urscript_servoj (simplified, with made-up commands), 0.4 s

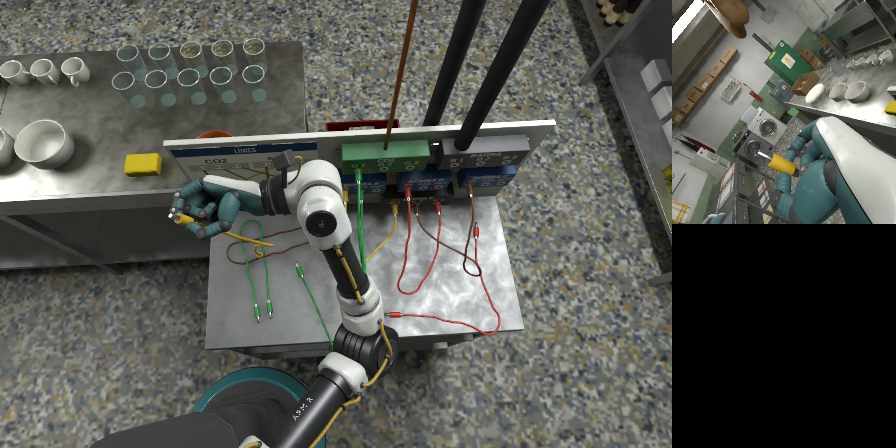R joints 47 50 105 132 -81 59, 406 -191 1412, -54 84 -7, 84 53 -8, 2, tips 17 36 104, 18 59 108, 7 45 61, -10 44 55, -22 42 50. Torso joints 444. Base. Camera 137 -375 2003, 35 -8 -93, -23 -97 -1
servoj([0.8172, 0.8775, 1.8261, 2.3050, -1.4200, 1.0305])
rq_move(251)
set_thumb([0.017, 0.036, 0.104])
set_index([0.018, 0.059, 0.108])
set_middle([0.007, 0.045, 0.061])
set_ring([-0.010, 0.044, 0.055])
set_little([-0.022, 0.042, 0.050])
set_torso([0.444])
set_base([0.000, 0.000, 0.0000])

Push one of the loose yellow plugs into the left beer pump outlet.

servoj([0.8858, 0.8903, 1.8223, 2.3073, -1.4112, 1.1554])
rq_move(255)
set_thumb([0.018, 0.043, 0.101])
set_index([0.020, 0.048, 0.101])
set_middle([0.007, 0.046, 0.062])
set_ring([-0.010, 0.044, 0.056])
set_base([0.000, 0.000, -0.0004])
